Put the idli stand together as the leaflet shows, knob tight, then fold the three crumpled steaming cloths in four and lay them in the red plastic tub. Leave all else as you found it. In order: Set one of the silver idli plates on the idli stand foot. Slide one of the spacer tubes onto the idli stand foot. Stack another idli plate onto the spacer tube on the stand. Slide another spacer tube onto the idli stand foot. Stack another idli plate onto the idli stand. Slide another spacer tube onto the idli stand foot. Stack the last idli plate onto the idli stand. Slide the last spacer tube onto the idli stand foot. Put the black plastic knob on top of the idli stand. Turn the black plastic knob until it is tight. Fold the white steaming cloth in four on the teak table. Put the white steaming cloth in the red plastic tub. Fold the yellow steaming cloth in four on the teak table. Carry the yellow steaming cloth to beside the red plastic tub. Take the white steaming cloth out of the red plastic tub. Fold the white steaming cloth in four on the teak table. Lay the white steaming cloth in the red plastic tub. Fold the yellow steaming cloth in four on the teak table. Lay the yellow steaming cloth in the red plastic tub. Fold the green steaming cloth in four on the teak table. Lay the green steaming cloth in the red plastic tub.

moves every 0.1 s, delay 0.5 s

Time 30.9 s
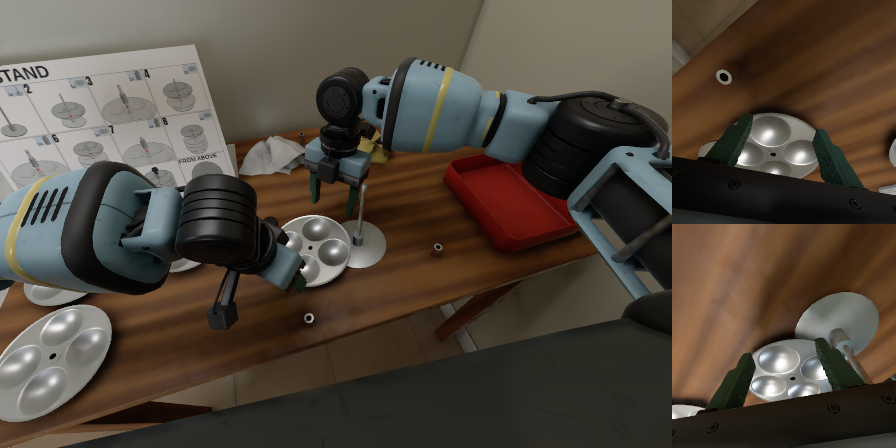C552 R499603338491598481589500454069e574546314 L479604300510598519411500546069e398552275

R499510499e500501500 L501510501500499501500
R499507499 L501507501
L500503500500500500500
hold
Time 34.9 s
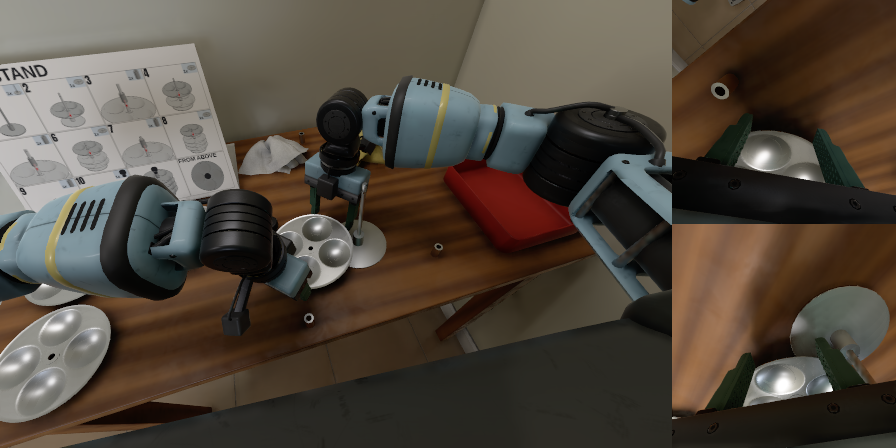C552 R498607334490598483588500453070e575547314 L480608298507599514411500546070e400553276

R494488491 L503485506
R494488491e499493500 L503485506
R494489491 L503486507
R494491491 L503488507
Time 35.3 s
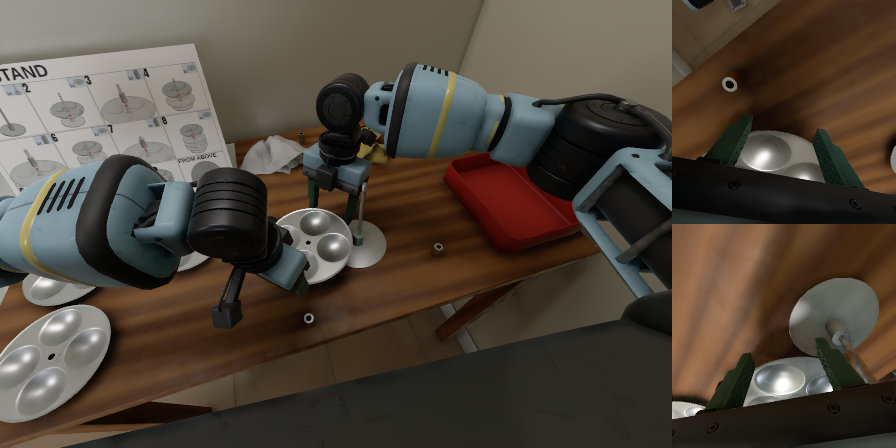C552 R498601334490598481588500453070e575545314 L479601298506599512411500546070e400550277

R494493491 L503490507
R494494491 L503492507
hold
hold
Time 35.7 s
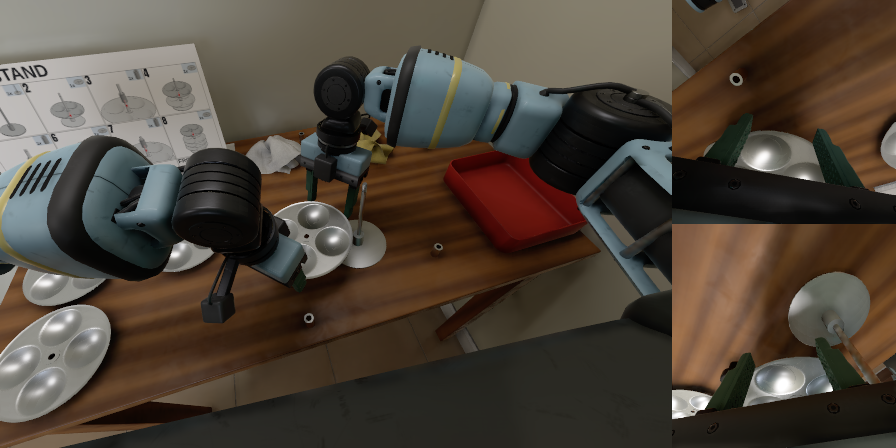C552 R498596334490598481588500453070e575542314 L479596298506599513411500546070e400547277

hold
R495494491 L504491507
R494487491 L504483507
R494481491 L504477507e502485502
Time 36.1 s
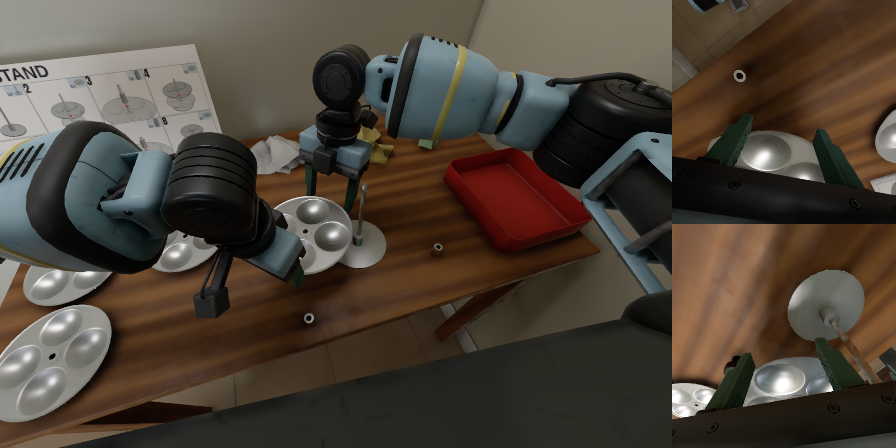C552 R497593334490598481588500453070e575541315 L479593298506599512411500546070e400546277

R494479491 L503476507e500484501
R494477491 L504474507503500498500
R494477491 L504474507
R494478491497499502500 L504476507
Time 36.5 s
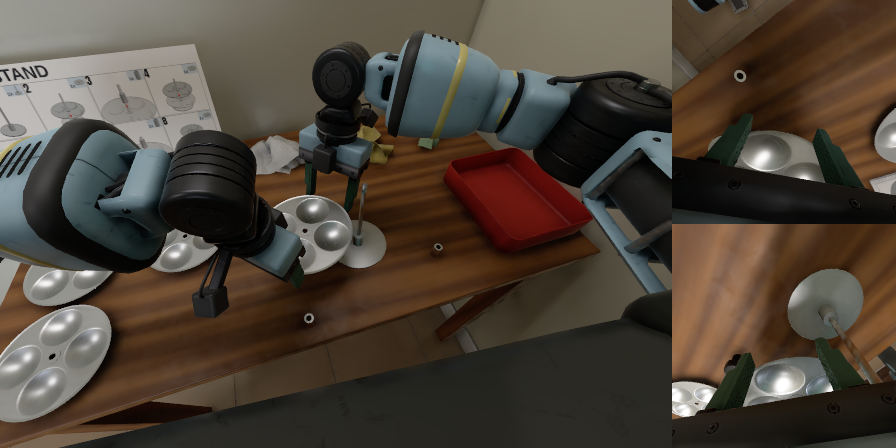C552 R498591334490598481588500453070e575539315 L479591298506599512411500546070e400544277

R494480491 L503477507
R494482491e496489500 L504479507
R494484492 L504481507
R494485491 L504483507
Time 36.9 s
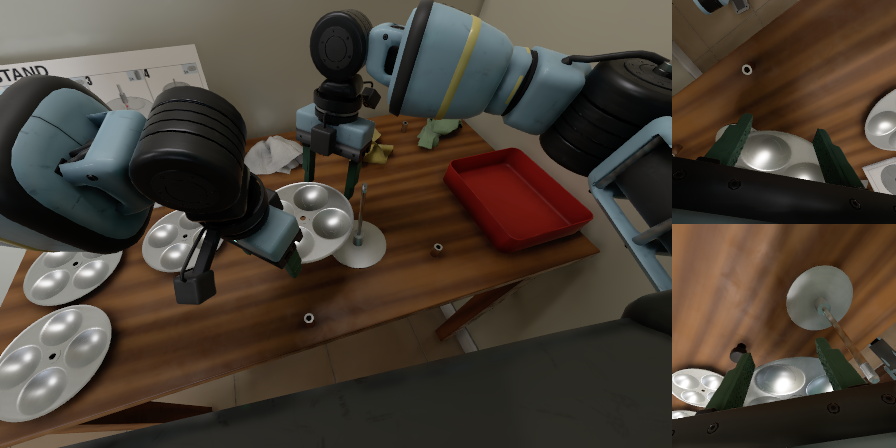C552 R497581334490598481588500453070e575535315 L479581298506599512411500546070e401538278

R495488491 L504486507503501498500
R496490490497501502500 L503488508503503498500
R498491490497504502500 L502489509503506498500
R501492490498506502500 L502490511503508497500
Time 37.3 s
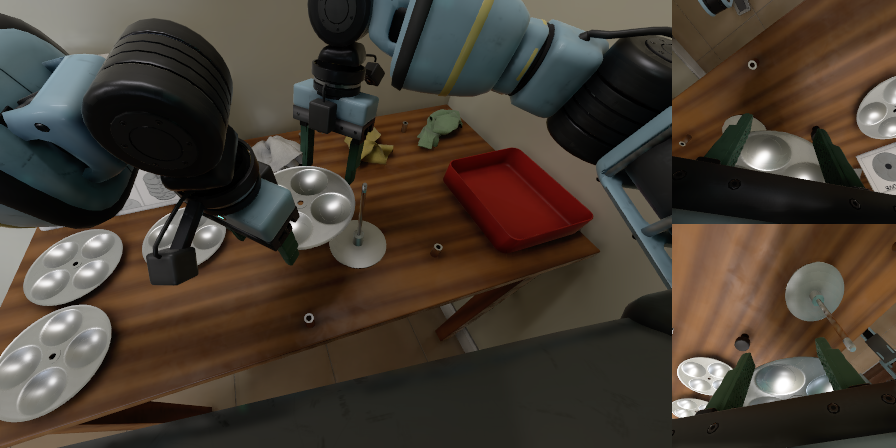C552 R498572334490598481588500453070e574530314 L479572298506599512411499546070e401533278

R503493490498507502500 L504490511503509497500
R503494490498507502500 L505492511503509498500
R504495490497507502500 L506493512503509498500
R504497490497507502500 L506495512503509497500
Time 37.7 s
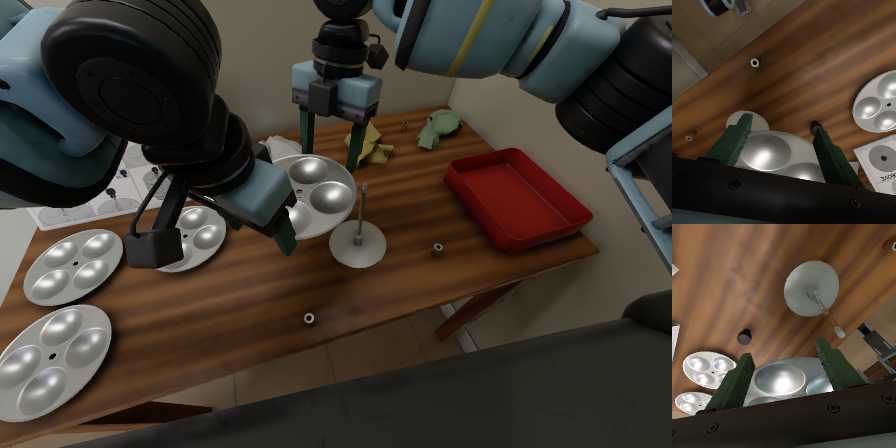C552 R498567333489598481587500450070e575528314 L478567298506599512413499549070e401531278

R503498490498507502500 L506496512503509497500
R503499490498507502500 L507498512503509497500
R503500490498507502500 L507499511503509497500
R502501490498507503500 L508499511503509497500
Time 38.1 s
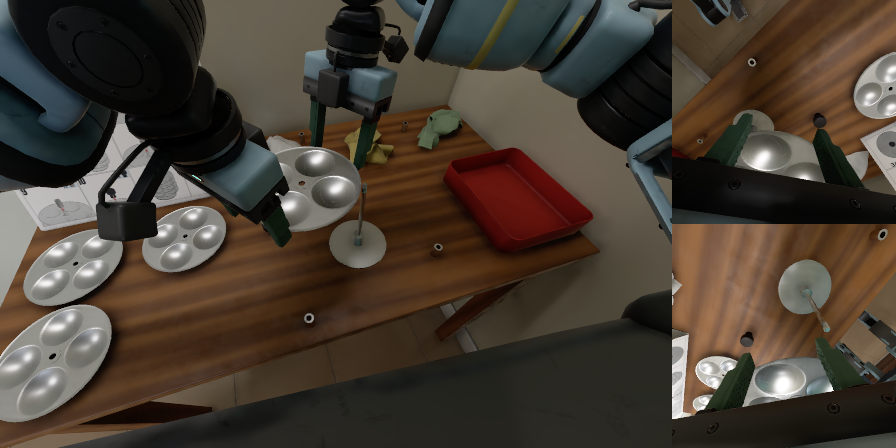C552 R502564333486598483579501439070e581527313 L478564300507599511420500559070e402530278

R502500491498507503500 L508498512502509497500
R503500491498507503500e511500497 L509498512502509497500
R503500491498507502500e512498496 L510499511502510497500e504498502
R503500491498507502500 L511499511502510497500e504498502
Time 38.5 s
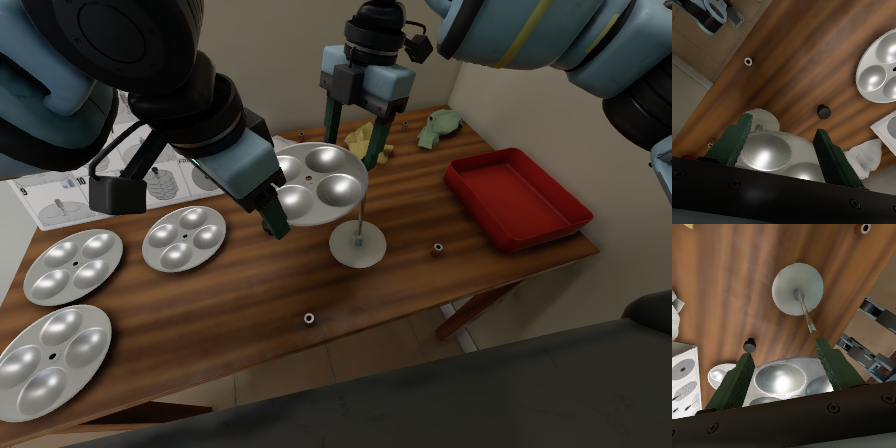C552 R507563332484598485570500429070e587527312 L478563303509599510428500570070e402531279

R502500491498507503500 L511499511503509497500e506501503
R498501492 L510500508
R494500494 L508498505502502497500
hold
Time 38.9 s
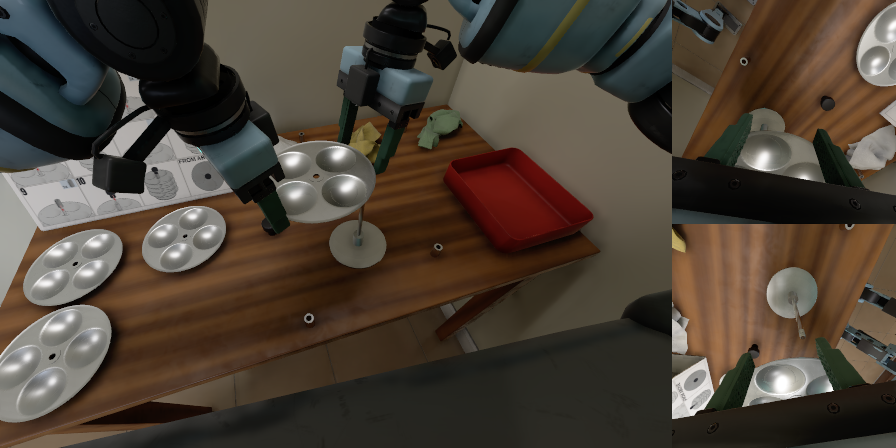C552 R511563331482598487560501420070e593526310 L479563306511599508439500579070e403530279

hold
hold
R497501493499502502500 L510499507502505497500
R501501492499506502500 L511499510502508497500
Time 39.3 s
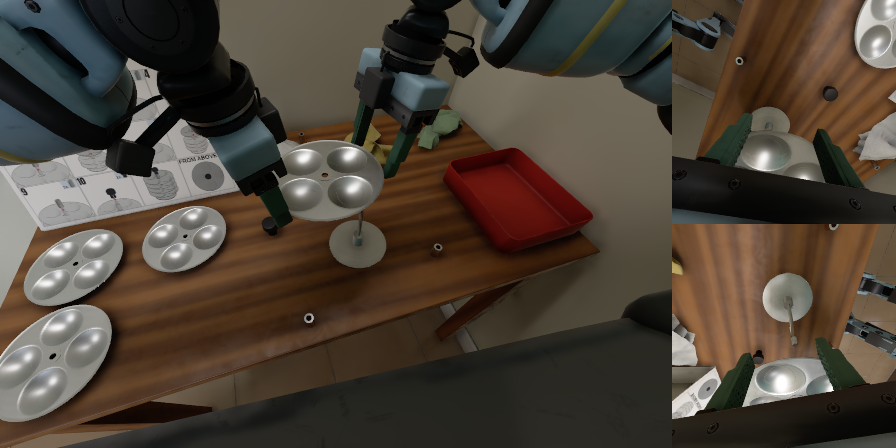C552 R515564330481598489552501415070e596526309 L480563309511599507446500584070e404531280

R502500492498507503500 L513499511502509496500
R502500492498507503500 L513499511502510496500
R502500492499507503500 L513499510502510497500
R502500493499507503500 L514499510502510497500
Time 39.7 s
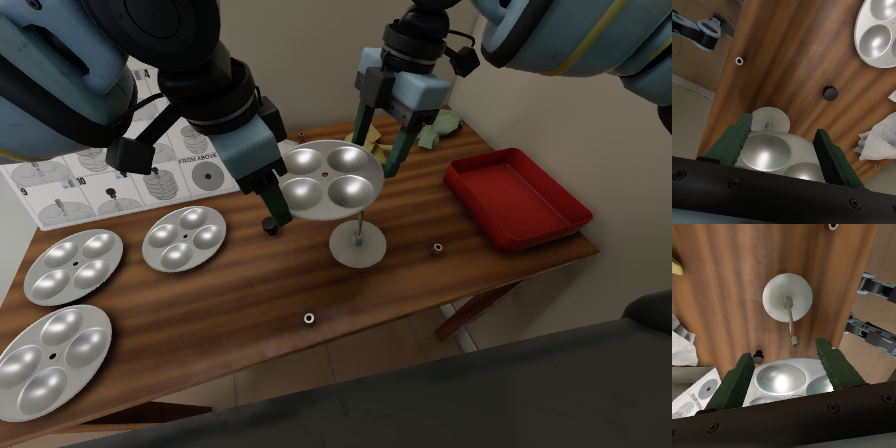C552 R516564330481598490550501413070e597526308 L481563309511599507449500586070e405531280

R502500493499507503500 L514499510502510496500
R501501493499507503500 L514500510501510496500
R501501493499507503500 L514500510501510497500
R501500493499507503500 L515500509501510497500
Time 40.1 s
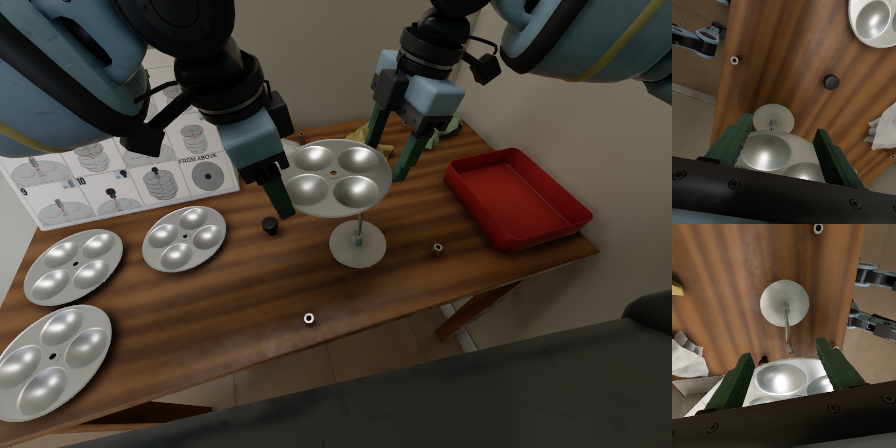C552 R520564328479598492538501407071e603527306 L482563313513599505461500592070e408532282

R501500493499507502500 L515499509502510497500
R500500494499507502500 L515500509502510496500
R499501494499507503500 L515500508501510496500
R499501494500507503500 L515500508501510497500
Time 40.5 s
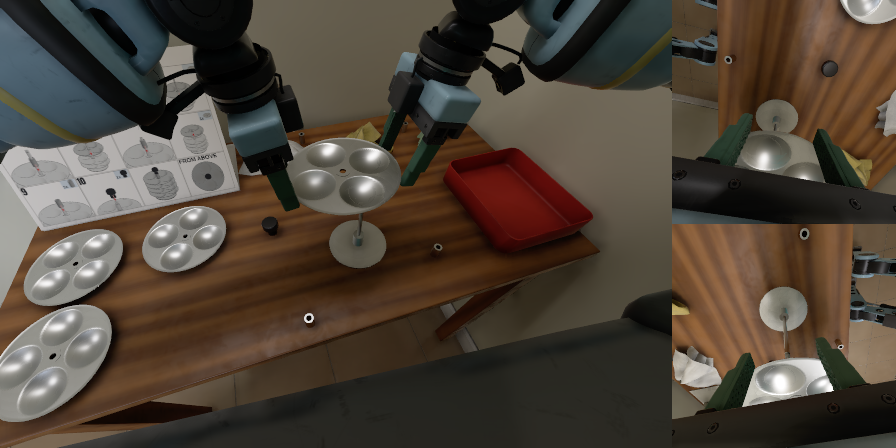C552 R524564327478597495525501403071e608527304 L485564317513599503473501596070e411532283

R498501494500507503500 L515500508501510497500
R498500494500508503500 L514500507501510497500
R497500494500508503500e505498496 L514500507501510496500
R497501495500507503500e503497496 L514501506500510496500
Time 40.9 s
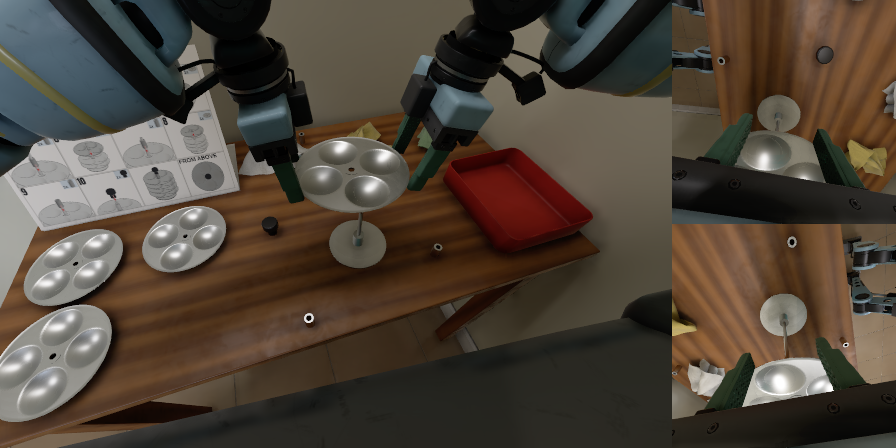C552 R528564326478597498512500401071e612527301 L487564321514599501487501599070e415532285

R496501495500507503500 L514501506500510497500
R495501495500507503500 L513501505500510497500
R495500495500507503500 L513500505501510497500
R494501495500508503500 L513501504500510497500
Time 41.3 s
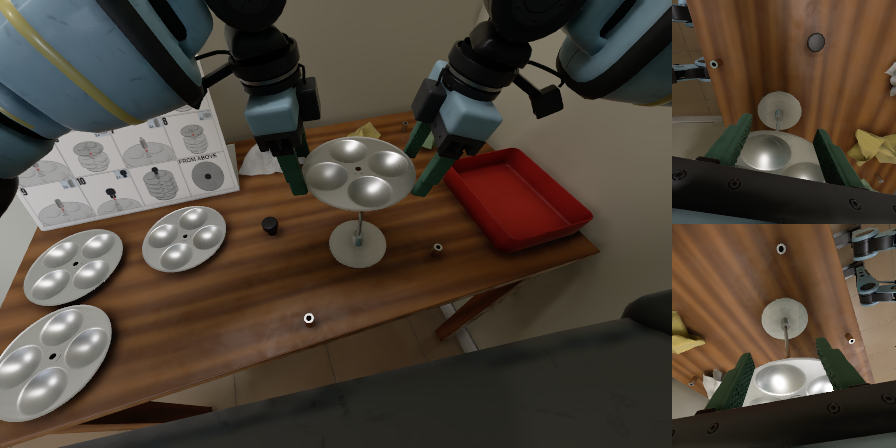C552 R530565324478597501498501400071e615527299 L490565324514599500500500600070e419533286

R494501495500508503500 L512501504500510497500
R493501496501507503500 L512502503500510497500
R493505496501506502500 L511505502500508497500
R492508497500504502500 L510509500500507497500
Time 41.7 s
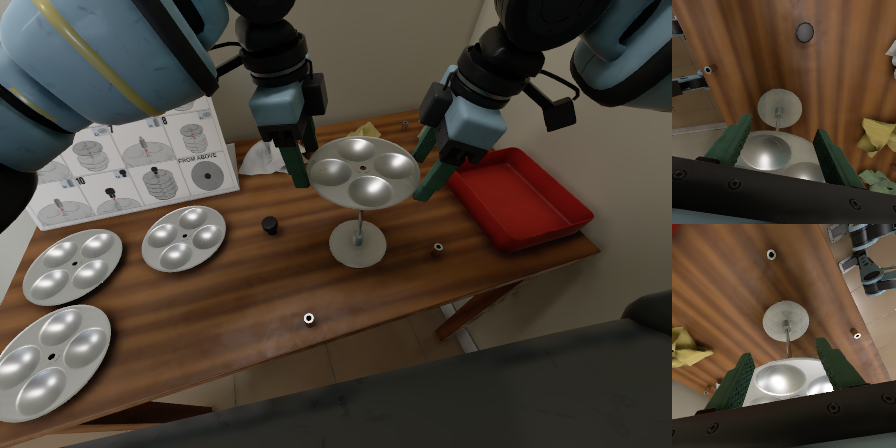C552 R531565321478597504484501401071e617526297 L491565328514599497514501599070e423532287

R492509499500503503500 L510510499500506497500
R493509500501502503500 L510509499e503504501
L510506498500503497500e501502500
R493501501
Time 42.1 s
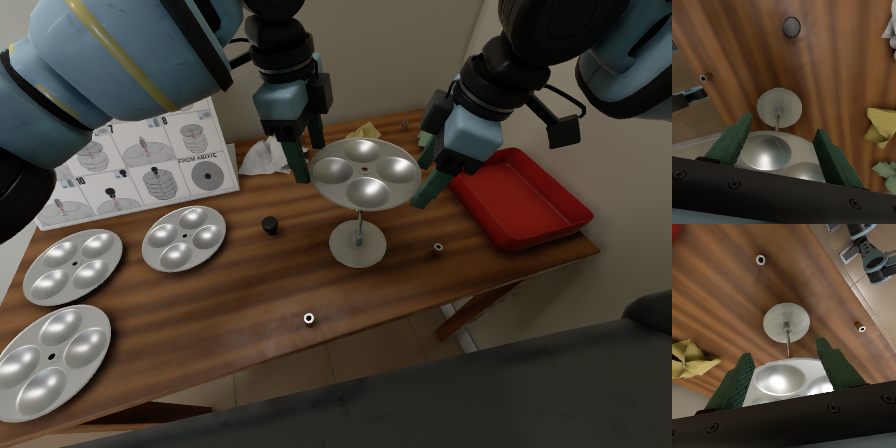C552 R531567319479597507472501404071e618526297 L492566330514599496526501597070e426533288

hold
hold
R494500501
R494501502 L510500496
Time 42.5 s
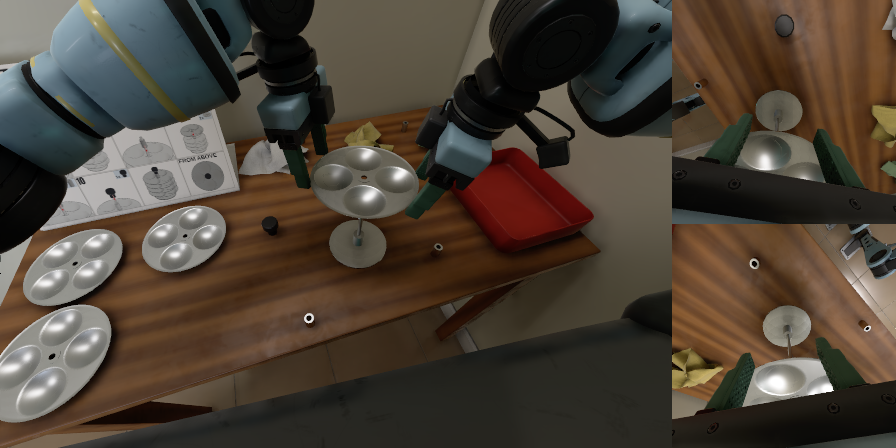C552 R531570318479597508468501405071e618528297 L493570331513599495530501595070e426534288

R495502502 L510502497
R495502502 L510503497
R495502502 L510503497
R494502502 L510502497
R494501502 L510502497
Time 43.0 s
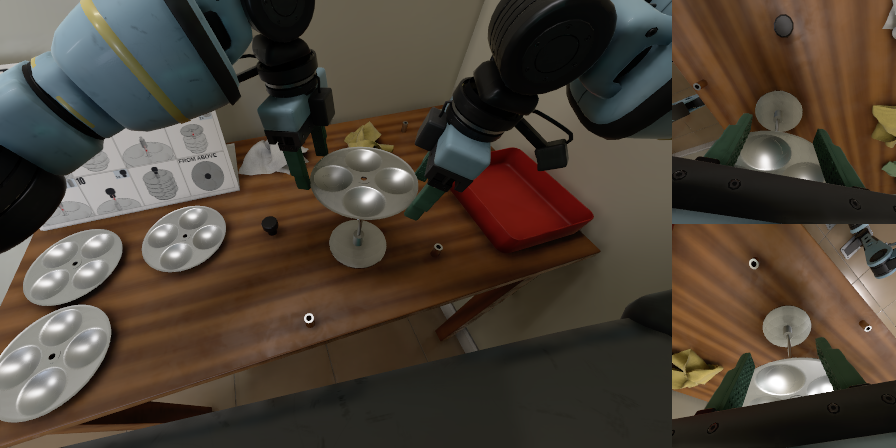C552 R531571318479597508468501405071e618528297 L493570331513599495530500595070e426534288

R494501502
hold
hold
hold
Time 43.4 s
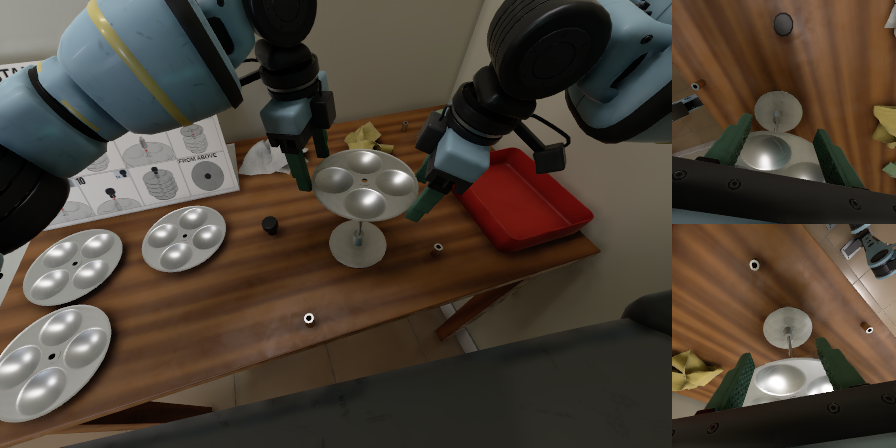C552 R532572319479597508468501405071e618528297 L493571331513599495530500595070e427535288

L509501496
R494500501 L509502496
R494502501 L509502497
R493503502 L509503497
R493503502 L509504496
R493502501 L509503496
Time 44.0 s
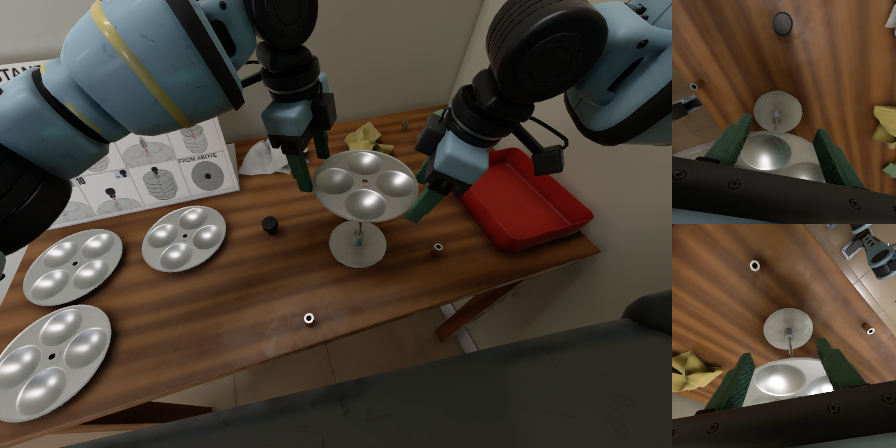C552 R532573319479597508468501405071e618529296 L493572331513599495530500595070e427535288

R494502501 L509503496
R494503501 L510503496
R494502502 L509503496
R493501502
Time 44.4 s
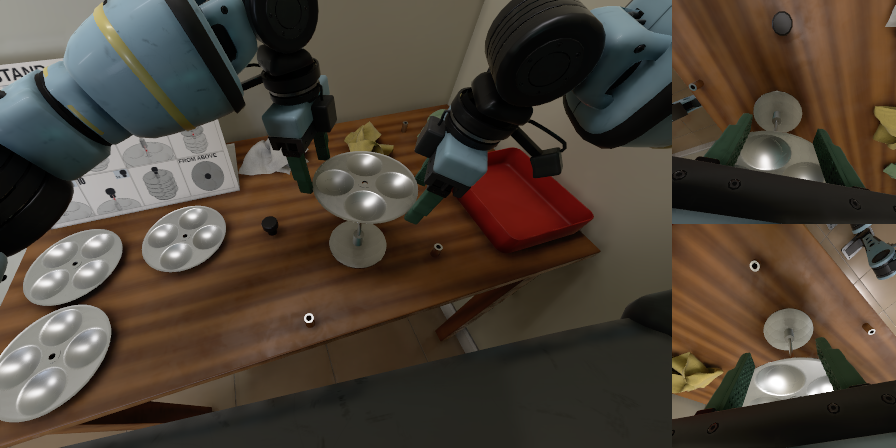C552 R532574319479597508468501405071e618529297 L493573332513599495530500595070e427536288

hold
hold
hold
R494503502 L510503497
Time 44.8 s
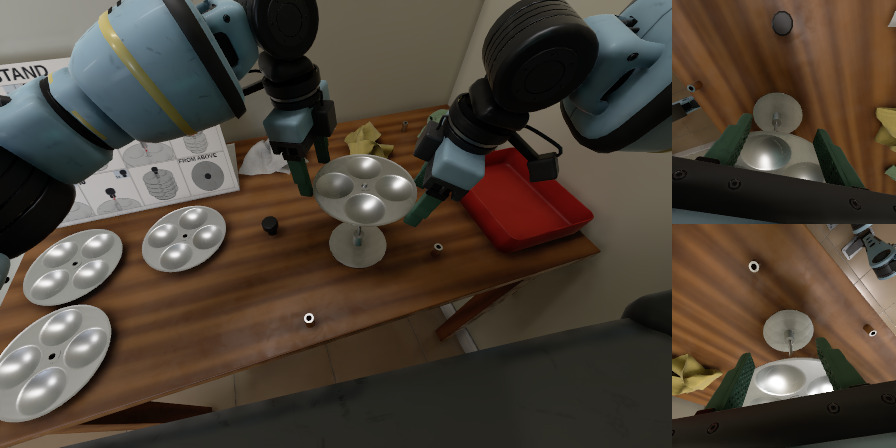C552 R532575319479597508468501405071e619530296 L493574331513599495530500595070e426537288

R494506502 L510507497
R494510501 L509511496
R493512501e499503501 L509513496
R493514502 L509514497
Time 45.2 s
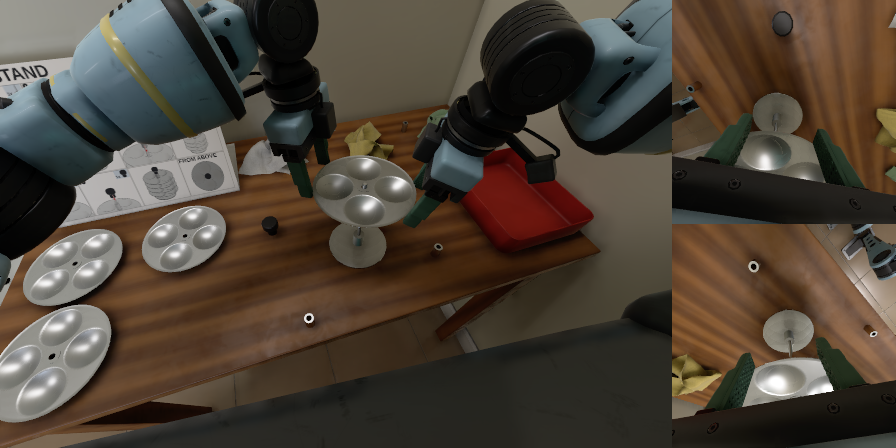C552 R532576319479597508468501405071e619530297 L493575331513599495530500595071e426537288

R494514502 L509514497
R494515502 L509515496
R494514502 L509516496
R494514502 L509516496
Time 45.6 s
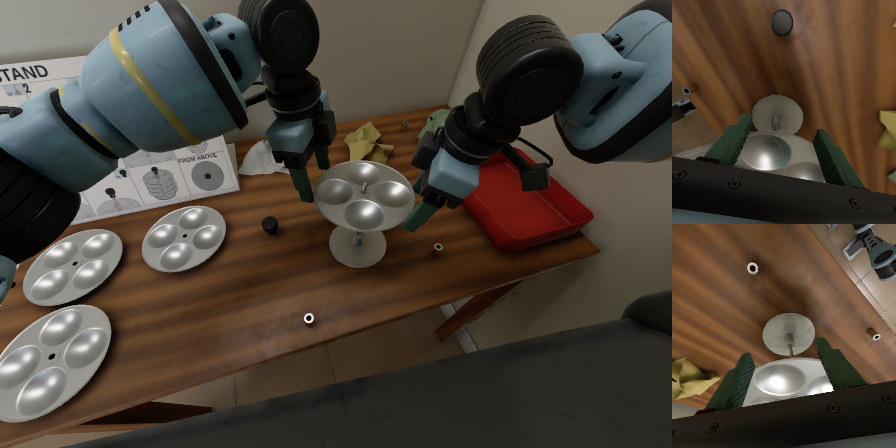C552 R532580319479597508468501405071e619532296 L493579331513599495530500595071e426539288

R493514501 L509515496
R494514502 L509515497
R494514502 L509515497
R494515502 L509515496
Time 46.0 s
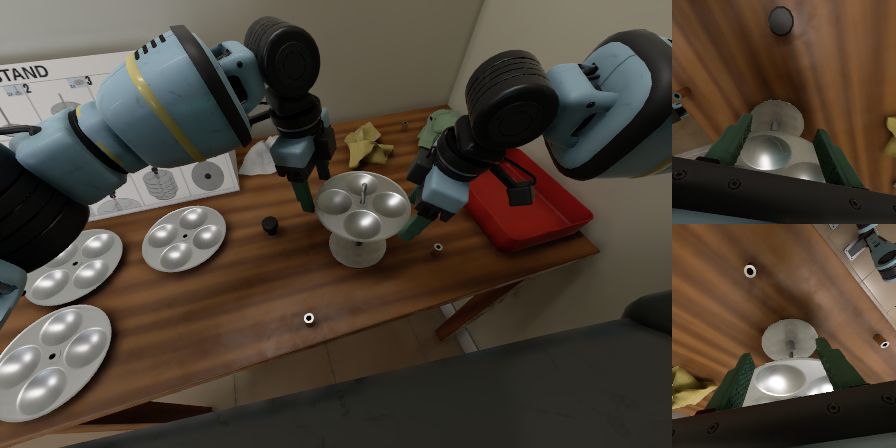C552 R532587319479597508468501405071e619534296 L493586331514599495530500595071e426543288

R493515501 L509515496e501507499
R494515502 L509515496e500506499
R494514502 L509514497
R494514502e497504502 L509515496
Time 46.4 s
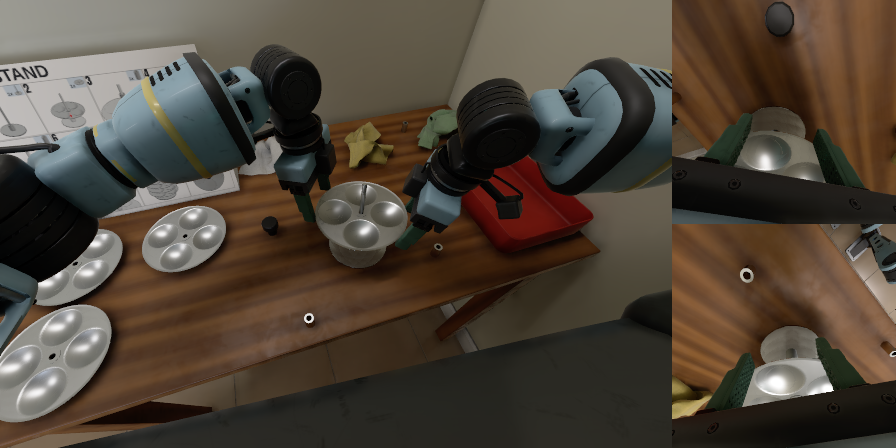C552 R532593319479597508468501405071e619538297 L493593332514599495530500595071e426547287

R494513502 L509515496
R493512502 L508514496
R494511502 L509511496
R494508502 L509509496
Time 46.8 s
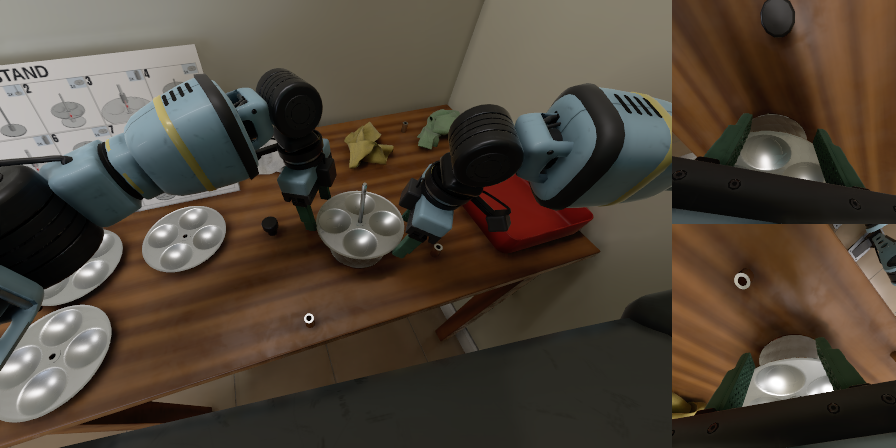C552 R532600319478597508468501405071e619541297 L494599331514599495530500595071e425549287

R494505502 L509506496
R494502502 L509503497
R494500502
hold
